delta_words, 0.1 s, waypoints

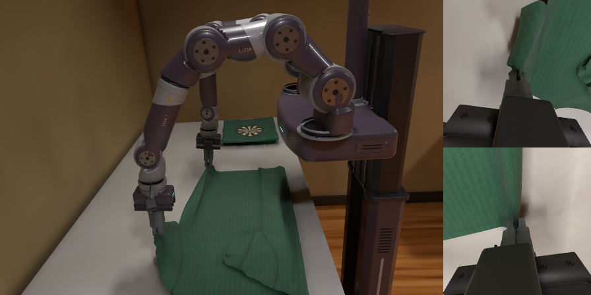R -103 599 1223, -11 99 3, -99 -11 7, 6. L -212 538 725, -6 100 -1, 100 6 -6, 4. Base. Camera 657, -3 40 92, 100 8 0

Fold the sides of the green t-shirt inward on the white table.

R right 15 up 12 tipleft 2 open 1 L right 42 up 27 near 2 tipright 3 close 3 B501500500
